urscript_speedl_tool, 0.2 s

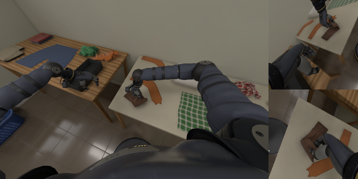R 39 599 335, 47 81 -37, -63 59 50, 2, tips 19 43 122, 15 62 125, 3 58 124, -13 54 121, -27 56 110. L -289 491 369, 0 100 -1, -82 0 -58, 50, tips 15 -14 124, 21 -79 126, 4 -79 125, -13 -79 122, -28 -82 109. Base. Head -12 55. Camera 1468, 0 82 57, 100 0 0

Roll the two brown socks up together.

speedl(in_tool([-0.001, 0.030, -0.001, 0.36, -0.16, -0.12]), a=5) # right
rq_move(255) # right
set_thumb([0.000, 0.000, 0.000]) # right
set_index([0.000, 0.000, 0.000]) # right
set_middle([0.000, 0.000, 0.000]) # right
set_ring([0.000, 0.000, 0.000]) # right
set_little([0.000, 0.000, 0.000]) # right
speedl(in_tool([0.000, 0.000, 0.000, 0.00, 0.00, 0.00]), a=5) # left
rq_move(121) # left
set_thumb([0.000, 0.000, 0.000]) # left
set_index([0.000, 0.000, 0.000]) # left
set_middle([0.000, 0.000, 0.000]) # left
set_ring([0.000, 0.000, 0.000]) # left
set_little([0.000, 0.000, 0.000]) # left
set_base([0.000, 0.000, 0.00])
set_head([0.00, 0.00])
